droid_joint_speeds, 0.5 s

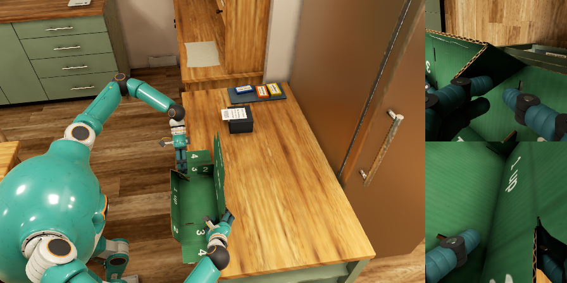R joints 79 64 -50 95 124 -44 -2, 571 -59 878, 14 88 -46, 84 14 52, 31, tips 0 -24 145, 12 24 147, -12 24 147. L joints 91 90 -64 115 129 -56 -56, 458 166 901, -1 -67 -74, 0 74 -67, 10, tips 0 14 145, 12 -11 146, -12 -13 147. Torso joints 375. Base. Camera 490 -683 1898, 8 70 -71, 99 -14 -3

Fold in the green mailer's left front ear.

[0.00, 0.00, 0.00, 0.00, 0.00, 0.00, 0.00, 0.66, 0.000, 0.002, 0.000, 0.000, 0.000, 0.000, 0.000, 0.000, 0.000, 0.01, -0.03, 0.02, 0.08, -0.01, -0.01, 0.13, 0.92, 0.000, 0.000, 0.000, 0.000, -0.002, 0.001, 0.000, 0.000, 0.000, 0.000, 0.000, 0.000, 0.000]
